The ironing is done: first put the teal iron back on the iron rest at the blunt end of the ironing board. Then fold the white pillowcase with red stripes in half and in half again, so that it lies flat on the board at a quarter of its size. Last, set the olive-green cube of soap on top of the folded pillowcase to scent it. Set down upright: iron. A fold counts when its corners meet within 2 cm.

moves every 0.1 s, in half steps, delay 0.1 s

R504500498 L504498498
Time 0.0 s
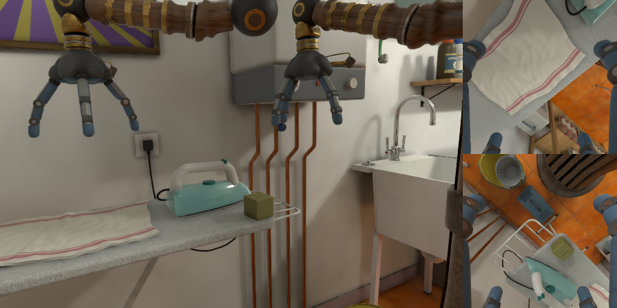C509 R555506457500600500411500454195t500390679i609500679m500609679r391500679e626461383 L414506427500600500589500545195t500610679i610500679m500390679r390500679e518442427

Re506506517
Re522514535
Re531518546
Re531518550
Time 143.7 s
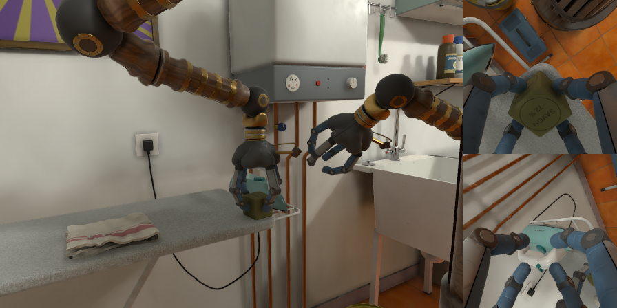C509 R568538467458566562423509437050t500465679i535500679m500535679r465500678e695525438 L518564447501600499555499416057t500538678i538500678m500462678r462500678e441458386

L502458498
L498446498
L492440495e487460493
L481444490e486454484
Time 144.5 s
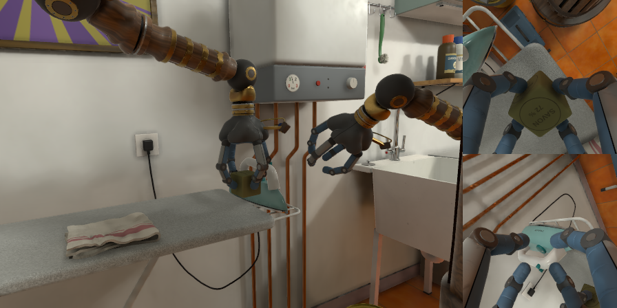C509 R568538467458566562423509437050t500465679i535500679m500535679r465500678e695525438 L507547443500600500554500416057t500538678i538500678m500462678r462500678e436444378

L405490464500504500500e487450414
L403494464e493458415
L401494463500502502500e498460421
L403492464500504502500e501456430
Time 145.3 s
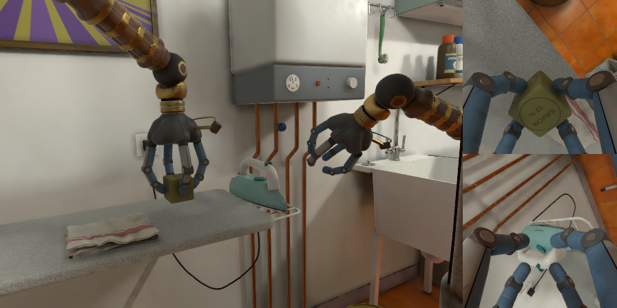C509 R568538467458566562423509437050t500465679i535500679m500535679r465500678e695525438 L464544427500600500549500413057t500538678i538500678m500462678r462500678e433425343

L401492463500504500500e511474457
L403492464500504502500e510480461
L403492466e510486465
L405494464500502502500e509492469
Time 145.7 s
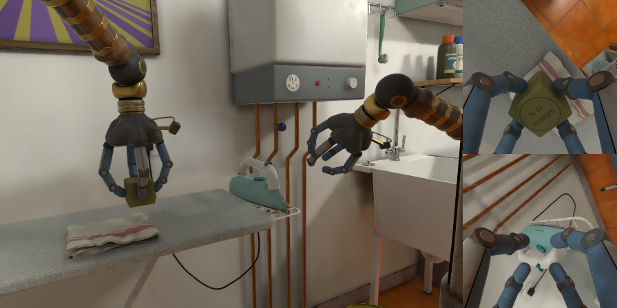C509 R568538467458566562423509437050t500465679i535500679m500535679r465500678e695525438 L441543419500600500547500412057t500539678i538500678m500462678r462501678e436419331

L411496466500504502500e506494479
Re498496504 L434504475e503502488
L461520484500502502500e500516496
L483534492e497528506
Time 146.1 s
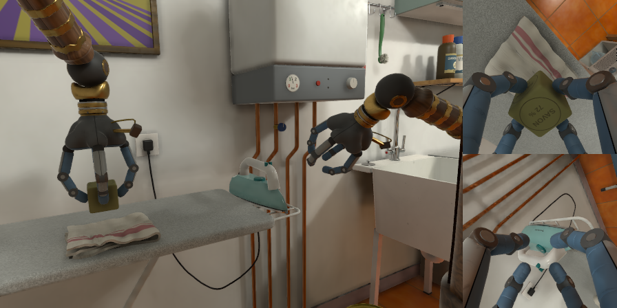C509 R568538467458566562423509437050t500465679i535500679m500535679r465500678e696524438 L424544413500600500545500411057t500539678i538500678m500462678r462501678e437418326

L494538497e495530510
Re496502500 L500542498e497532510
L504540498e497530512
L504528498e499524506
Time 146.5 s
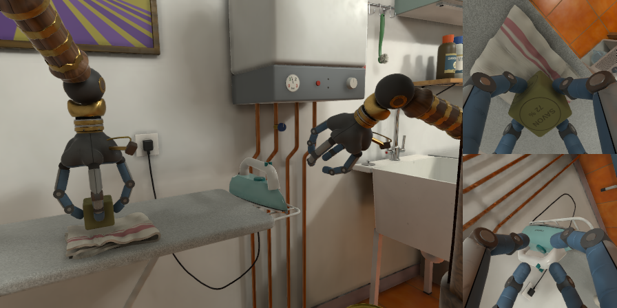C509 R568538467458566562423509437050t500465679i535500679m500535679r465500678e696524439 L422554412500600499544499410057t500539678i538500678m500462678r462501678e437424327

Re496500498 L504518498e499516506
L502514498e500516504
L504512498i485501493r513502495e500516502
L500502500e500504504
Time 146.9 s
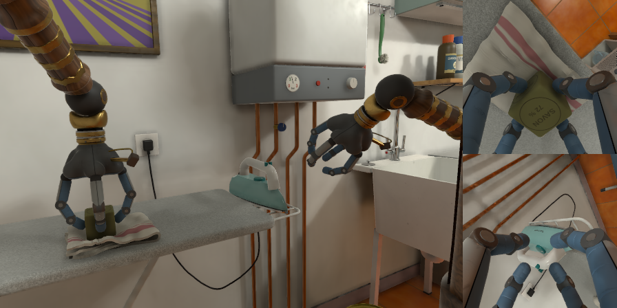C509 R568538467458566562423509437050t500465679i535500679m500535679r465500678e696524439 L422559412500600499544500410057t500539678i538500678m500462678r462501678e437429328

Re496504500 Le499502506
hold
hold
hold
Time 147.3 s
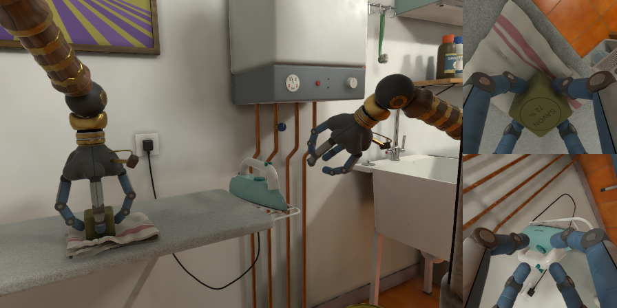C509 R568538467458566562423509437050t500465679i535500679m500535679r465500678e696524439 L422560412500600499544500410057t500539678i538500677m500462677r462501678e437429328

hold
L504498500500500498500t500492497i488501495m501509496r510501496
Lt500497499i496500499m500504499r504500499
Lt500501500i501500500m500499500r499500500
Lt500501500i501500500m500499500r499500500
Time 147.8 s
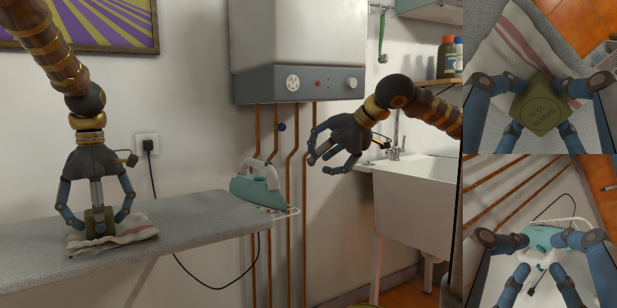C509 R568538467458566562423509437050t500465679i535500679m500535679r465500678e696524439 L422560412501600499544499410057t500539678i538500678m500462677r461501678e437429329

L504498498t500502500i502500500m500498500r498500500
Lt500502500i502500500m500498500r498500500
Lt500505500i505500500m500495500r495500500
Lt500511500i511500500m500489500r488500500
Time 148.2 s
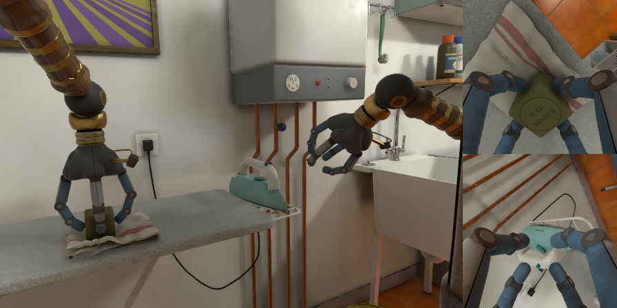C509 R568538467458566562423509437050t500465679i535500679m500535679r465500678e696524439 L422560412501600499544499410062t500542678i541500678m499460678r459501678e437429328

Lt500514501i515500501m500485501r486499501
Lr489499501
hold
Lt500502500m501497500r497500500
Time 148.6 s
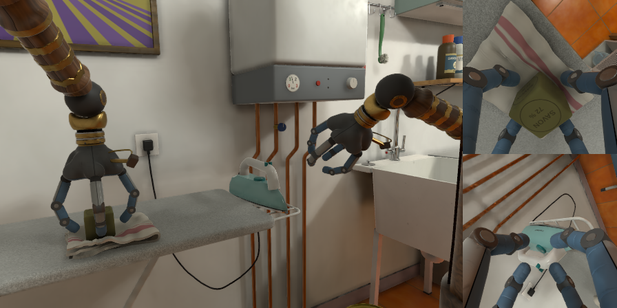C509 R568538467458566562423509437050t500465679i535500679m500535679r465500678e696524439 L422560412501600499544499410090t500555679i554500679m499446678r446500679e437430328

hold
Li501500500
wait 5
L502486500
L502470500
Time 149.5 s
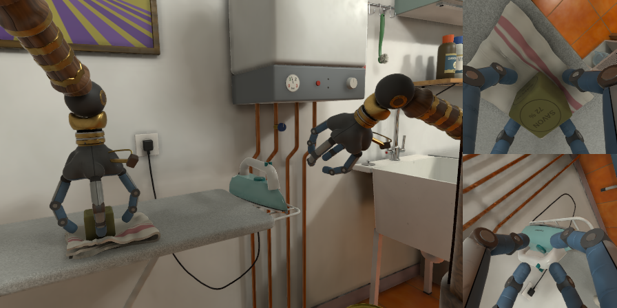C509 R568538467458566562423509437050t500465679i535500679m500535679r465500678e696524439 L422560412501600499544499410094t500557679i557500679m500443678r443500679e437430328

L502454498
Re498502500 L502442496e503458492
L502434498e503456492
L502432500e505456488
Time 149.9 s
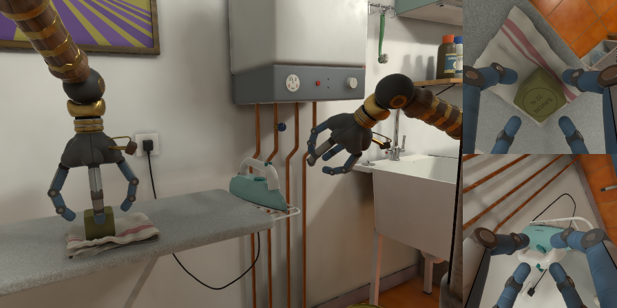C509 R568538467458566562423509437050t500465679i535500679m500535679r465500678e696524439 L422551412500600500544499410094t500557679i557500679m500443678r443500679e437423327

Re496502498 L502436500500500500500e505458490
L502438500e505462494
L502450498e505470492
L504466498e505480494
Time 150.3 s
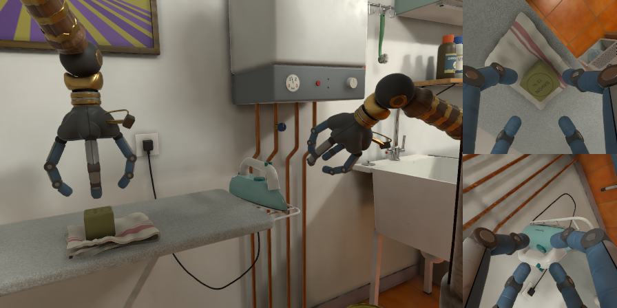C509 R568538467458566562423509437050t500465679i535500679m500535679r465500678e695524439 L422537412500600500544500410094t500557679i557500679m500443678r443500679e438413324

L502480498
hold
hold
hold
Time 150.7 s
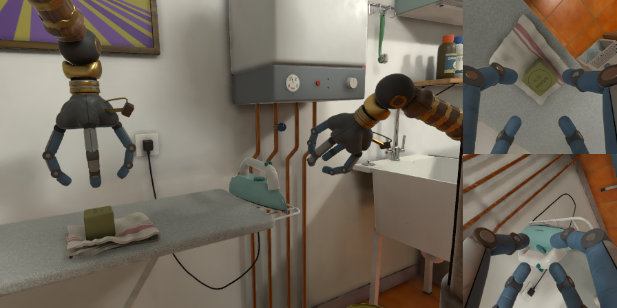C509 R568538467458566562423509437050t500465679i535500679m500535679r465500678e695525438 L422532412500600500544500410094t500557679i557500679m500443678r443500679e439410323

L491504493500488500500
L479508488500476500500
L472512483500468500500
L470514481500466500500
